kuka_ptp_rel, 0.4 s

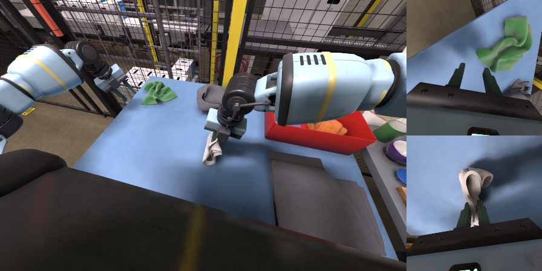R joints 130 11 -110 100 -81 61 -96, 452 36 104, 4 17 -98, 2 -98 -17, 15. L joints 100 60 -70 66 91 -76 54, 610 490 93, 25 -20 -95, 73 -61 32, 42. Torso joints 405. Base. Head 14 54. Camera 184 18 500, 56 14 -81, 25 -97 0

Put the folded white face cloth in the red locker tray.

R: PTP_REL {A1 0.20, A2 -0.29, A3 0.07, A4 0.00, A5 -0.09, A6 0.23, A7 0.46}
R: GRIP(8.1)
L: GRIP(41.1)
